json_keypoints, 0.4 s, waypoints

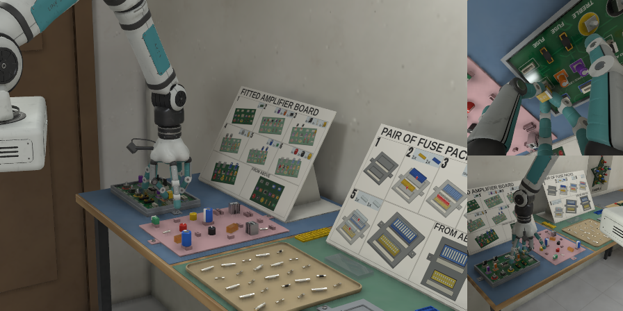R 460 366 40, 0 0 -100, 94 33 0, 11, tips 0 -15 146, 89 -29 145, 7 11 146, -7 11 146, -94 -30 144. Base. Camera 214 -1444 650, 21 94 -27, 98 -22 0
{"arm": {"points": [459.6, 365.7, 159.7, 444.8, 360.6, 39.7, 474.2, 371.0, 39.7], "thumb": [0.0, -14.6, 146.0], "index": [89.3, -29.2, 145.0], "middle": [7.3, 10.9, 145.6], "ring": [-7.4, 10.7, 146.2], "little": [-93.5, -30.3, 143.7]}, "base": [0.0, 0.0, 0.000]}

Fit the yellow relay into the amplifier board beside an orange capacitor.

{"arm": {"points": [459.8, 365.7, 151.2, 450.2, 362.4, 31.2, 469.1, 369.1, 31.2], "thumb": [0.0, 7.9, 130.8], "index": [89.7, -29.2, 145.0], "middle": [1.3, -6.1, 135.6], "ring": [-1.4, -8.3, 134.2], "little": [-93.4, -30.2, 143.8]}, "base": [0.1, -0.1, 0.000]}
